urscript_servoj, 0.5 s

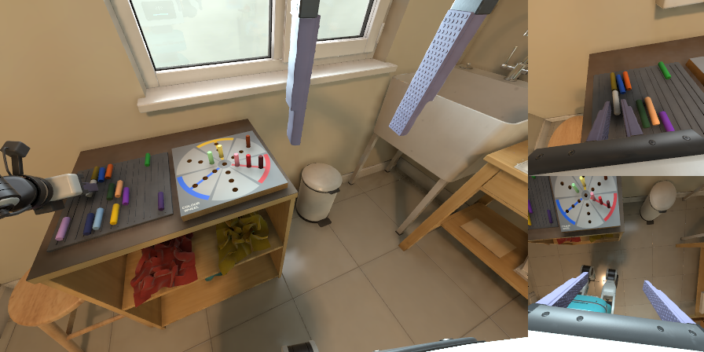R joints 148 35 -108 102 -42 98 -117, 342 -147 324, 0 0 -100, 0 -100 0, 128. L joints 88 74 -104 107 -138 48 -113, 583 435 32, 69 16 -71, 22 -98 0, 24. Torso joints 259. Base. Camera 150 -12 450, 70 -10 -71, -15 -99 0
servoj([2.5813, 0.6104, -1.8892, 1.7804, -0.7257, 1.7149, -2.0452]) # right
rq_move(0) # right
servoj([1.5383, 1.2994, -1.8193, 1.8599, -2.4041, 0.8461, -1.9684]) # left
rq_move(206) # left
set_torso([0.259])
set_base([0.000, 0.000, 0.0000])

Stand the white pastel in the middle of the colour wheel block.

servoj([2.5812, 0.6115, -1.8894, 1.7816, -0.7259, 1.7144, -2.0450]) # right
servoj([1.5479, 1.2974, -1.8121, 1.8693, -2.3892, 0.8663, -1.9650]) # left
rq_move(234) # left
